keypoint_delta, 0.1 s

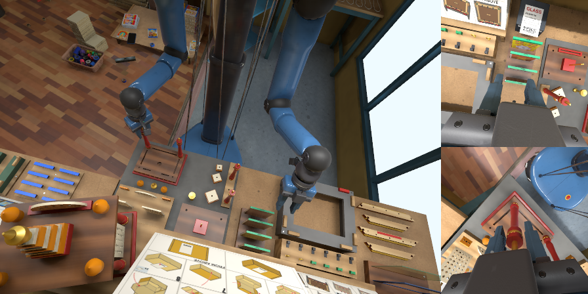R -223 852 484, -1 100 0, 73 1 68, 34. L 316 730 158, -9 91 -41, -98 0 22, 39. Base. Camera 1822, 11 89 45, 99 -13 0

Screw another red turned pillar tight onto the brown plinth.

R501500500518501486478501513 L500500500 B500500500
